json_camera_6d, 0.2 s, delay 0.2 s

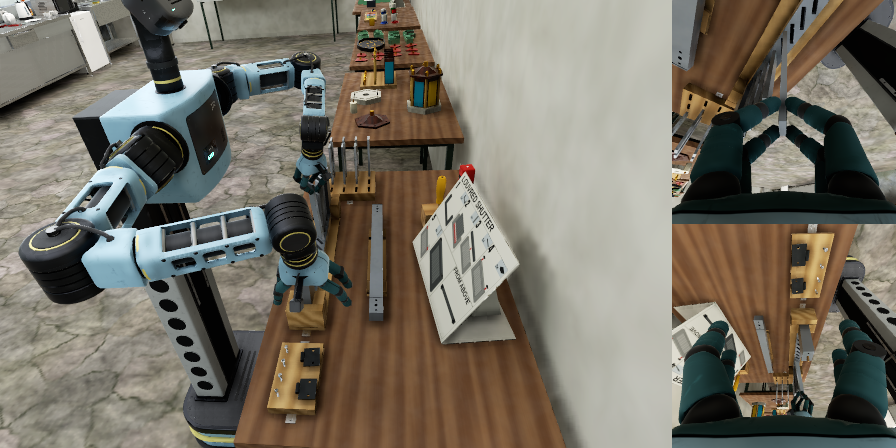R -44 128 769, 10 58 81, -99 1 12, 112, tips 19 -66 131, 19 66 131, -19 66 131, -19 -66 131. L -78 -116 1239, -9 61 79, -84 39 -39, 2, tips 18 8 130, 19 -10 130, -19 -11 130, -19 8 130. Base. Camera 892, -8 -81 -59
{"right": {"position": [-0.044, 0.128, 0.769], "rotation": [-0.065, 0.815, -0.576, -0.993, 0.005, 0.120], "gripper": 0.112, "thumb": [0.019, -0.066, 0.131], "index": [0.019, 0.066, 0.131], "middle": [-0.019, 0.066, 0.131], "ring": [-0.019, -0.066, 0.131]}, "left": {"position": [-0.078, -0.116, 1.239], "rotation": [0.543, 0.693, -0.475, -0.835, 0.388, -0.389], "gripper": 0.002, "thumb": [0.018, 0.008, 0.130], "index": [0.019, -0.010, 0.130], "middle": [-0.019, -0.011, 0.130], "ring": [-0.019, 0.008, 0.130]}, "base": [0.000, 0.000, 0.000]}

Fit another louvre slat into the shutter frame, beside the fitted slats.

{"right": {"position": [-0.044, 0.129, 0.768], "rotation": [-0.066, 0.814, -0.577, -0.993, 0.005, 0.120], "gripper": 0.112, "thumb": [0.019, -0.066, 0.131], "index": [0.019, 0.066, 0.131], "middle": [-0.019, 0.066, 0.131], "ring": [-0.019, -0.066, 0.131]}, "left": {"position": [-0.088, -0.115, 1.267], "rotation": [0.545, 0.676, -0.496, -0.835, 0.387, -0.391], "gripper": 0.000, "thumb": [0.018, -0.002, 0.125], "index": [0.019, 0.007, 0.121], "middle": [-0.019, 0.008, 0.121], "ring": [-0.019, -0.010, 0.121]}, "base": [0.000, 0.000, 0.000]}
